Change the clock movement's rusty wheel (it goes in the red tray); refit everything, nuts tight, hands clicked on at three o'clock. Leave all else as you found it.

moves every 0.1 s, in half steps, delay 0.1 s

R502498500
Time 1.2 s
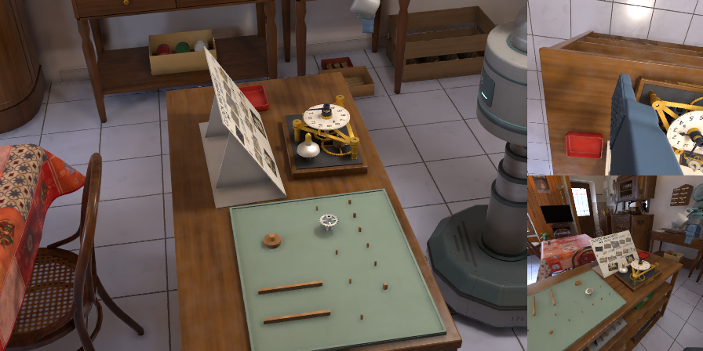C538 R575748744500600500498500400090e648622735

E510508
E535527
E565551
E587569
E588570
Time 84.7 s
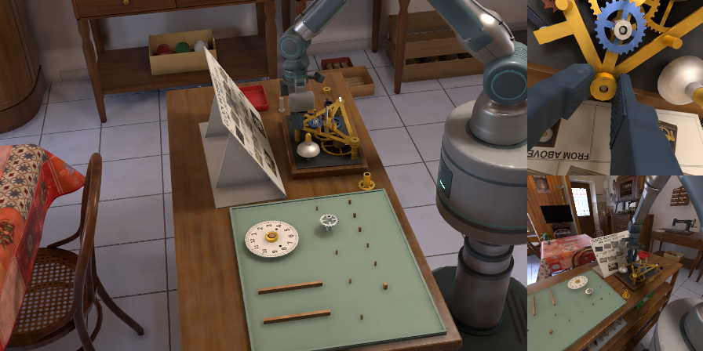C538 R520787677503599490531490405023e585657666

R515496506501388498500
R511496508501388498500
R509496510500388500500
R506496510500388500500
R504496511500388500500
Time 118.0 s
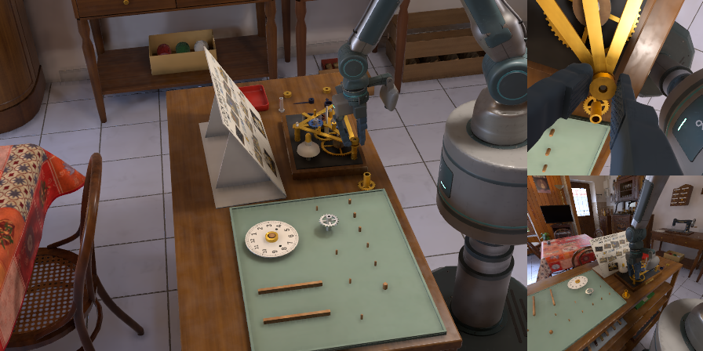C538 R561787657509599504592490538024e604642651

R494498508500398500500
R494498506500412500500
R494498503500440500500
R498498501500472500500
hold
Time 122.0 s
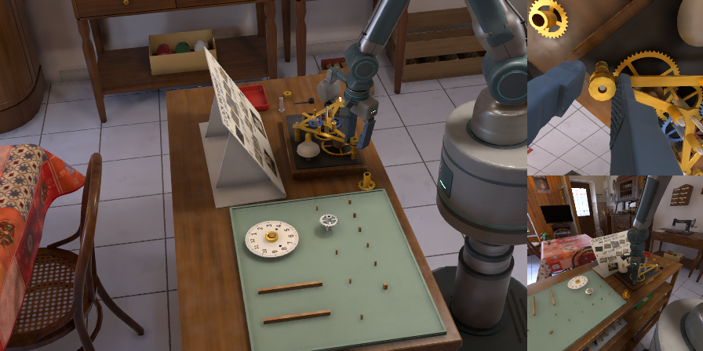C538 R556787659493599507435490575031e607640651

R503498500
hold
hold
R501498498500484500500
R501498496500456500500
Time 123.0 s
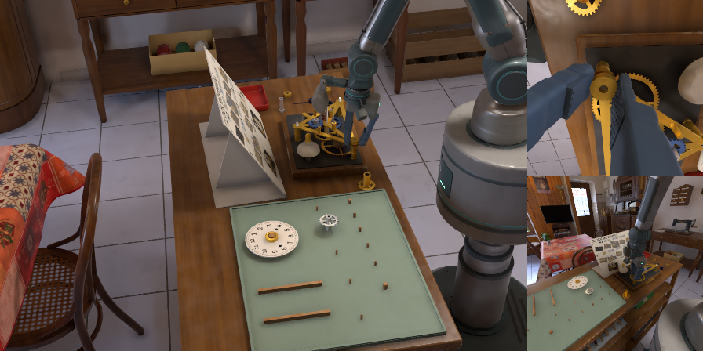C538 R555787656490600500401490503023e607640652

R508496488500396502500
R508496489500394500500
R512498490500392500500
R512496491500390500500
R514498494500388500500
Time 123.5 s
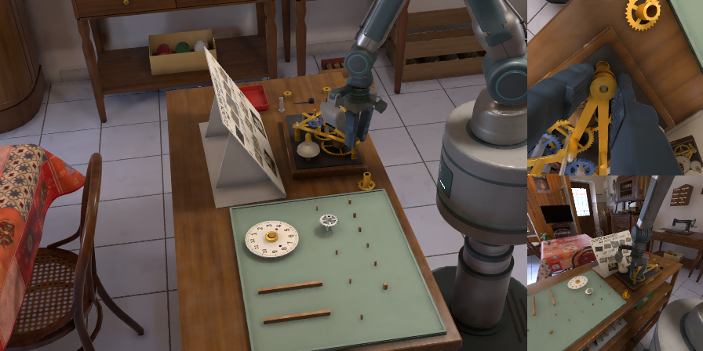C538 R556787654493600493435490425023e607640653

R517498496500388500500
R517498499498388501500
R516498501498388498500
R516498504500388498500
R515498507500388500500
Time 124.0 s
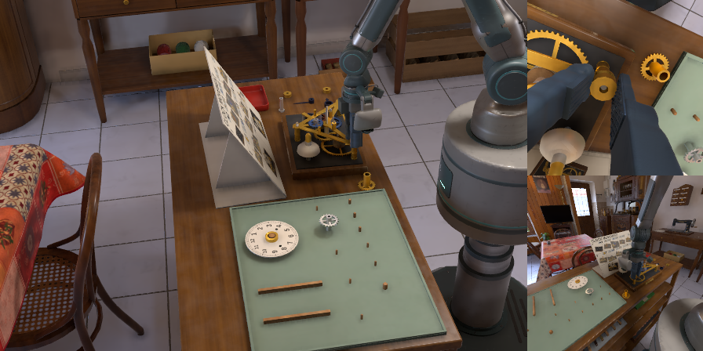C538 R559787653504600491540490409023e605641653

R511498509500388500500
R510498510500388497500
R508498512500388497500
R505498513500388500500
R503498514500388500500
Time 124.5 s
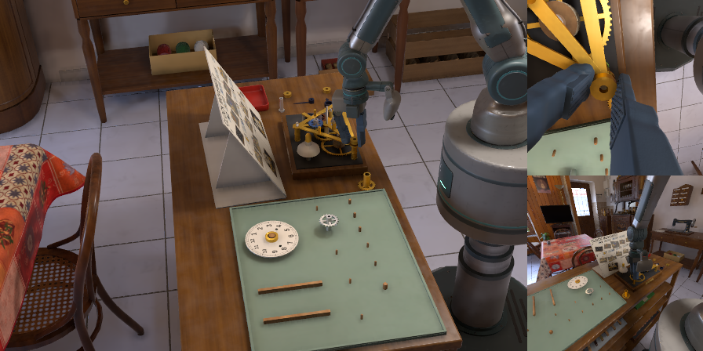C538 R561787655510600499599490488023e604642652

R499498512500390500500
R497498512500390500500
R495498511500392500500
R494498508500404500500
R495498506500424500500
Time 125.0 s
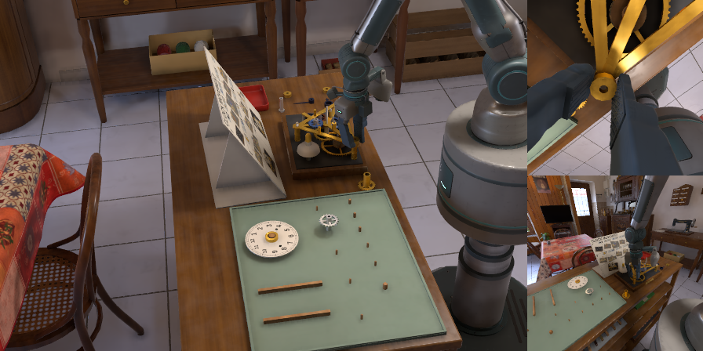C538 R560787658507599508565490576023e605641650

R497498503500456500500
hold
hold
hold
R502498499502500499510
R502498499502500499508
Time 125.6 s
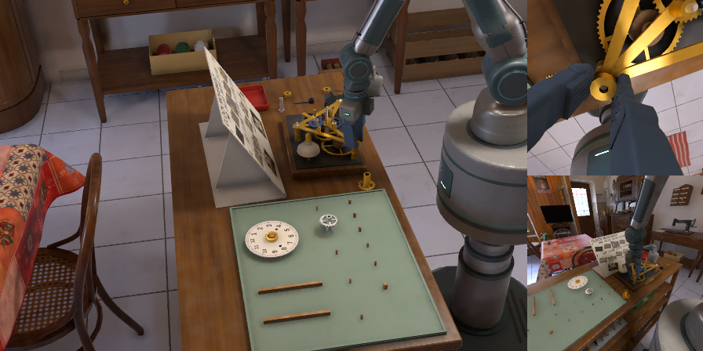C538 R560787659505599509549490587023e605641650

hold
hold
R504496500500516500500
R510492501500544500500
R513490499500574500500
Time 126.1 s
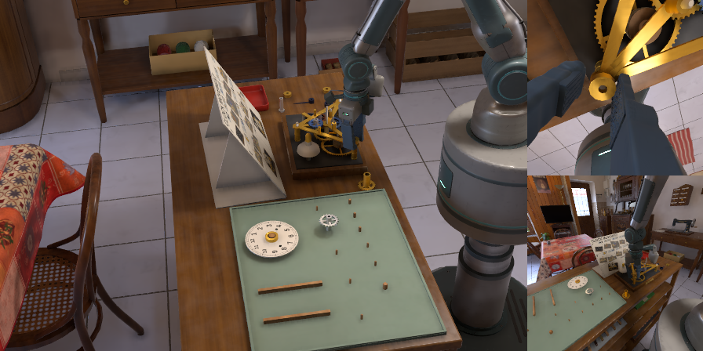C538 R560787659506599509556489582031e605641650

R514494492500596500500
R510498487500608500500
R508498484500612500500
R504498484500612500500
R502498484500612500500
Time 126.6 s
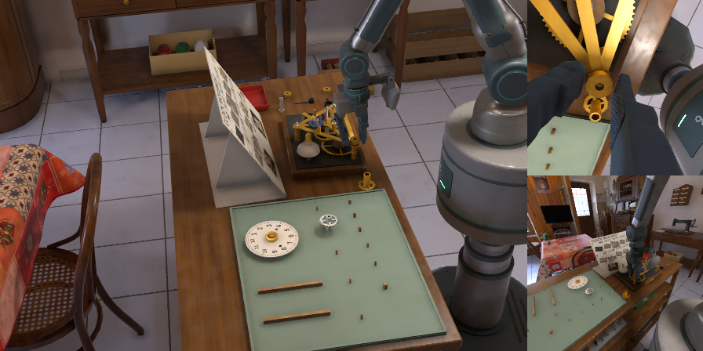C538 R562786656510599500599490495031e606641651

R497498484500610500500
R494498485500610500500
R491498487500612500500
R490498490498612501500
R488498493499610502500
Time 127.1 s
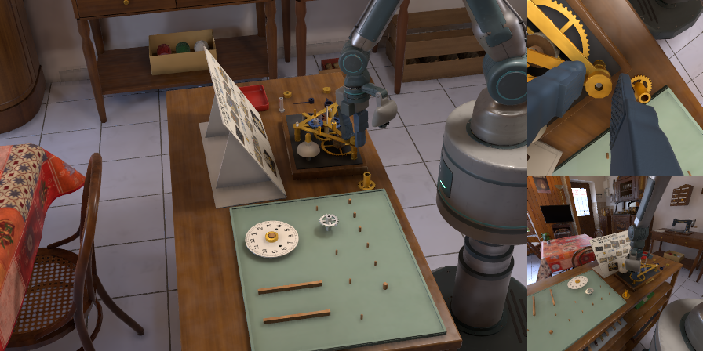C538 R560786652506599492555490417031e606641652

R486498497500610500500
R485498500500612500500
R486498501500612500500
R486496504500610502500
R488496508501610502500
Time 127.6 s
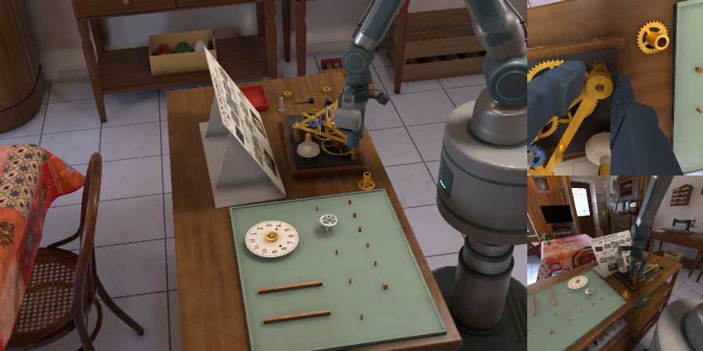C538 R556786652496599491458490410031e607640653

R490498511500610500500
R492498512500608500500
R495498514502606501500
R500498515502604501500
R503498515500602500500
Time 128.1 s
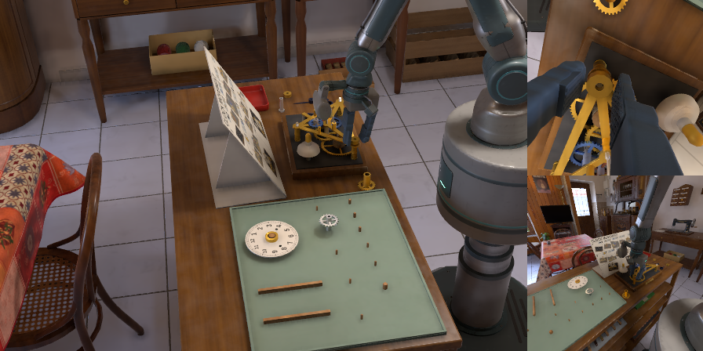C538 R554786656490599500401490495031e608640652

R505498514500602500500
R506498513500600500500
R509502508502590499500
R512504505503574501469
R508502501501544502500
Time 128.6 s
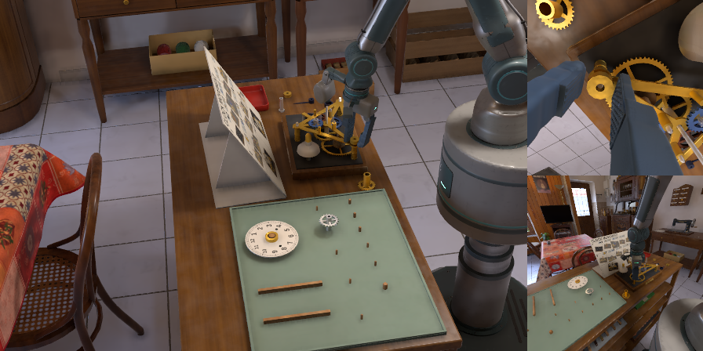C538 R555787659493599507430490571031e607640650

R506500500500516500500
hold
hold
hold
R503498500500496500500
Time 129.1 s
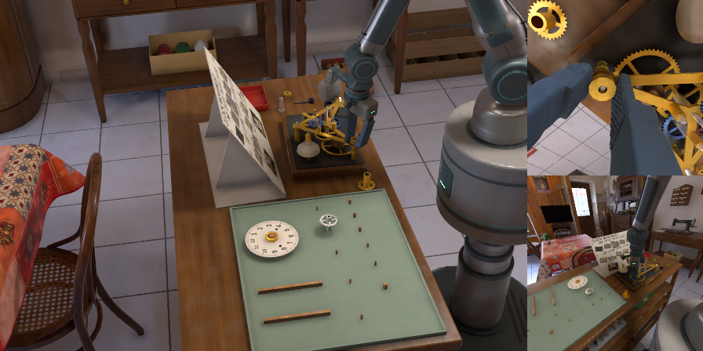C538 R556787659493599508435489575024e607640650

R503498497500472500500
R501498493500442500500
R501498490500418500500
R501498489500404500500
R503498489499398498500
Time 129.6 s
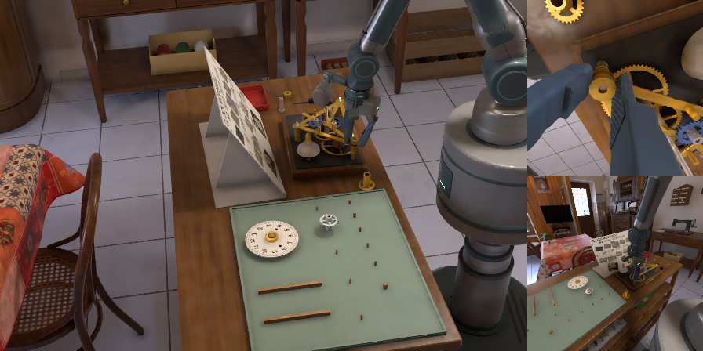C538 R555787657490599504405489530024e608640651

R505498488500398500500
R507498489500396500500
R509498491500394500500
R511498490500392500500
R512498493498390499500
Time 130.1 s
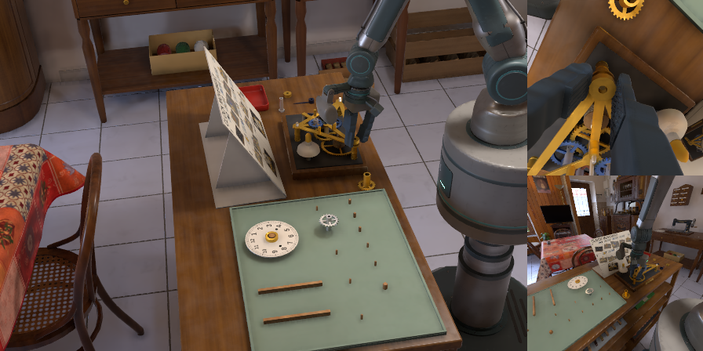C538 R555787654491599494421490440024e608640652

R514498495498388499500
R516498497500386500500
R515498498500386500500
R515498501500388500500
R515498505500388500500
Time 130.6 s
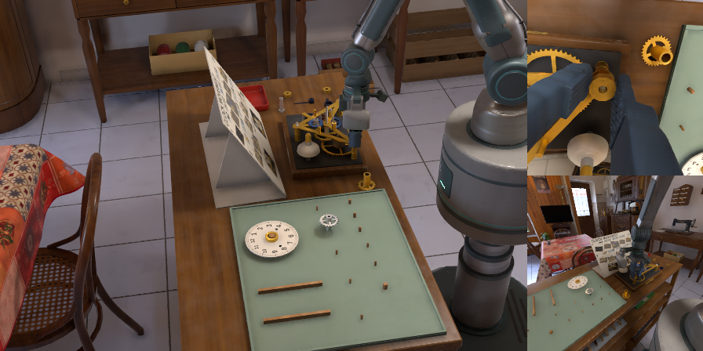C538 R558787653500599490500490401024e606641653

R513498507500386500500
R512498508500386500500
R510498510500388500500
R506498511500388500500
R504498512500388500500
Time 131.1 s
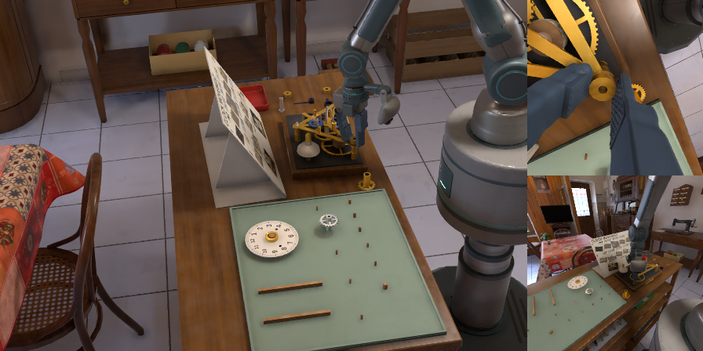C538 R561787655509599495590490458024e605641652

R501498513500388500500
R499498513500388500500
R496498510500388500500
R494498509500390500500
R495498507500398500500
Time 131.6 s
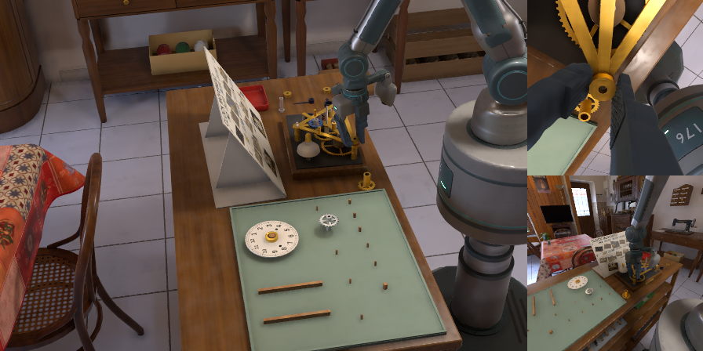C538 R561787658509599505587490548024e604642651

R494498506500412500500
R496498501500438500500
hold
R501498497500494500500
hold
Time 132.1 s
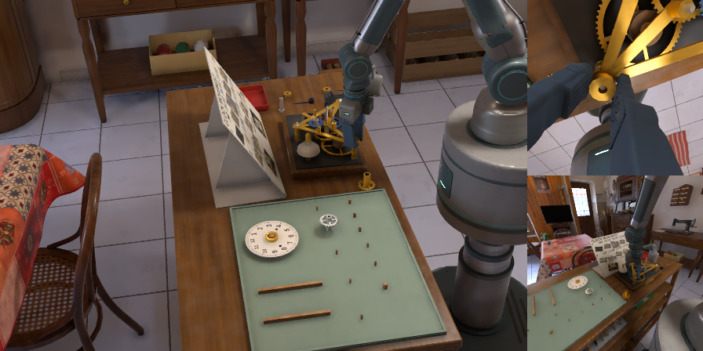C538 R560787659505599509549490587024e605641650

hold
R501498497500502500510
R501498497500502500506
hold
hold
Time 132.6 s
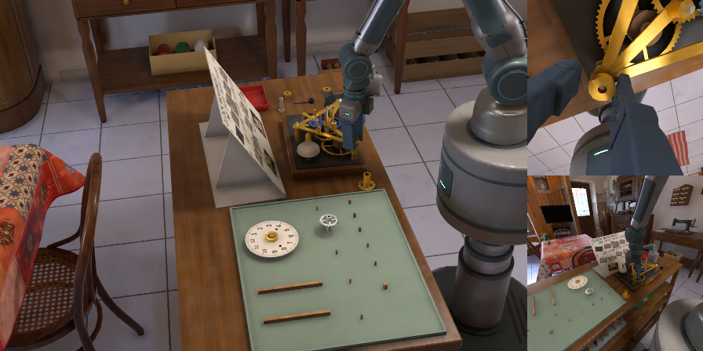C538 R560787659506599509549490587031e605641650

R505496497501516502500
R511492499501546502500
R514492496500576500500
R512494493500598500500
R508498488500608500500
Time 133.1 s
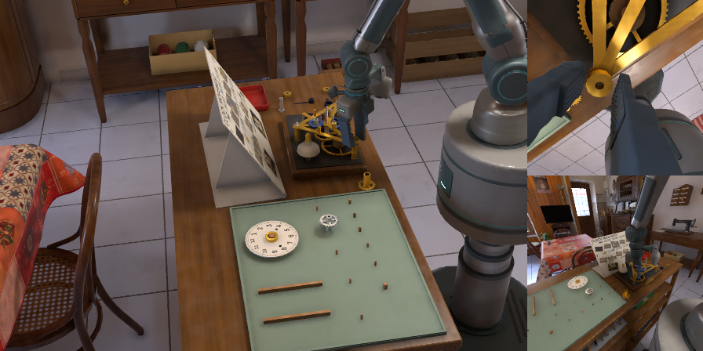C538 R562786658508599507578490562030e606641651

R507498485500610500500
R504498482500612500500
R501498482500612500500
R497498484498610500500
R494498485498610501500
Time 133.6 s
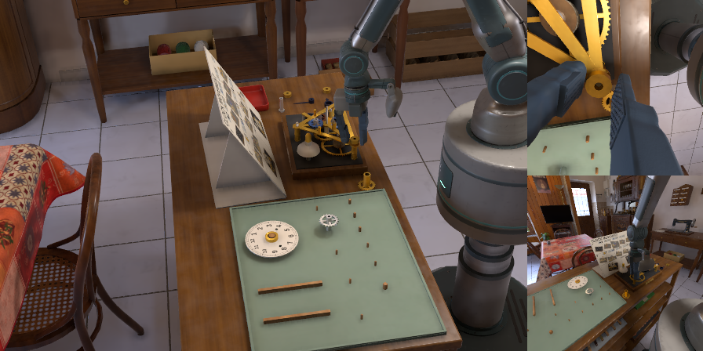C538 R562786654510599497593490465030e606641652

R492498488500612500500
R490498490500612500500
R488498493500610500500
R484498496500610500500
R484496499499612502500
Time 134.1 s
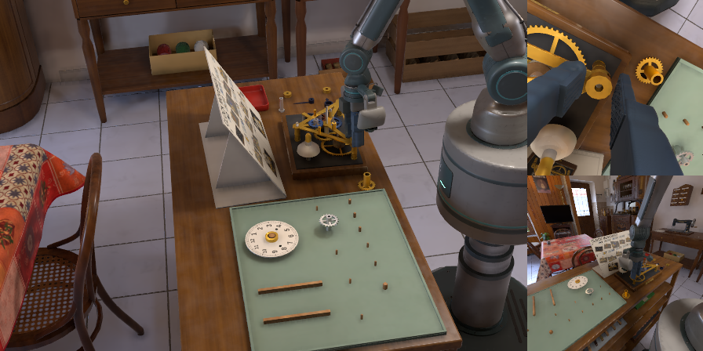C538 R558786652502599490508490401030e607640653

R486496503500612502500
R489498506500610500500
R488498508500610500500
R490498511500610500500
R492498512501608501500
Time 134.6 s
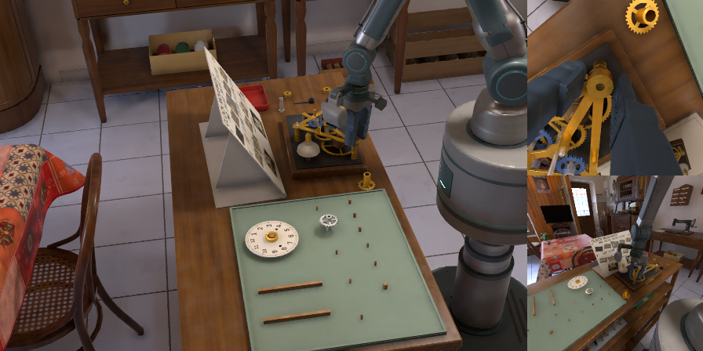C538 R555786654492599494420490442030e608640652

R496498512502606501500
R499498513502604501500
R503498515500602500500
R505498514500602500500
R508498513500600500500
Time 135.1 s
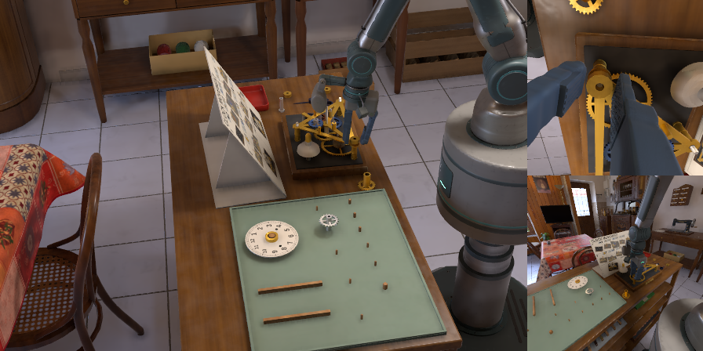C538 R554786657490599502403490523030e608639651

R510502509502590499500
R512504505502574499469
R508502501501544502500
R506500500501516501500
R502498501500504500500
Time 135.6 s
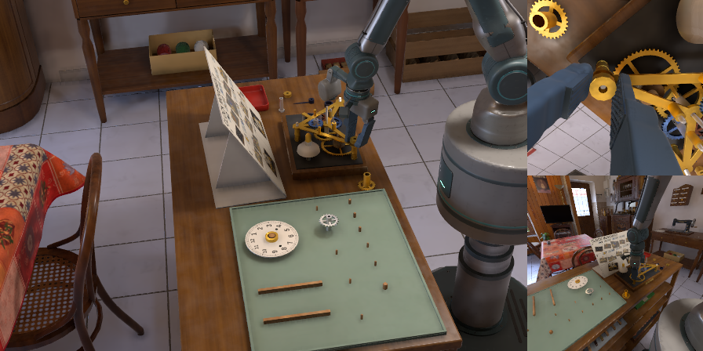C538 R556787658493599508435489575023e607640650

R500498500500496500500
R500498497500470500500
R500498494500440500500
R499498490500418500500
R500498490500406500500
